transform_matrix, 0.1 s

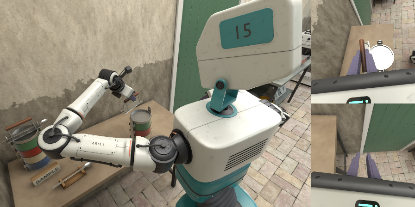R 515 -360 154, 67 0 -75, 0 -100 0, 22. L 505 171 317, 43 -50 -75, -86 -47 -18, 15. Base. Camera -259 423 831, 73 -38 -57, -45 -89 2
right matrix: 0.747 0.005 0.665 0.515 0.003 -1.000 0.003 -0.360 0.665 0.000 -0.747 0.154; gripper: 0.022
left matrix: 0.267 -0.863 0.429 0.505 -0.728 -0.473 -0.496 0.171 0.631 -0.180 -0.754 0.317; gripper: 0.015
base: 0.000 0.000 0.000

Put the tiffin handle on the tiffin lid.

right matrix: 0.747 0.005 0.665 0.514 0.003 -1.000 0.004 -0.360 0.665 0.000 -0.747 0.154
left matrix: 0.170 -0.919 0.355 0.476 -0.756 -0.353 -0.551 0.147 0.632 -0.175 -0.755 0.314; gripper: 0.000
